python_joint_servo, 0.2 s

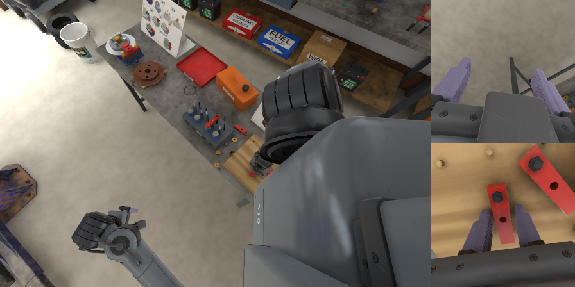R joints -40 48 -46 93 4 -34 10, -30 -323 29, 0 0 -100, -77 64 0, 36. L joints 18 -7 -37 86 21 -106 17, 463 -8 302, 0 0 -100, 0 -100 0, 94. Torso joints 773. Base. Head -85 68. Camera 165 -57 1021, 3 -37 -93, -100 -9 0
right.servo_j([-0.697, 0.838, -0.798, 1.618, 0.074, -0.586, 0.169])
right.gripper.move(0.036)
left.servo_j([0.320, -0.120, -0.642, 1.505, 0.362, -1.849, 0.297])
left.gripper.move(0.094)
torso.move(0.773)
base.move(0.000, 0.000, 0.000)
head.move(-1.484, 1.186)

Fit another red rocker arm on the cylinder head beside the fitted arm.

right.servo_j([-0.697, 0.840, -0.797, 1.617, 0.073, -0.584, 0.170])
right.gripper.move(0.000)
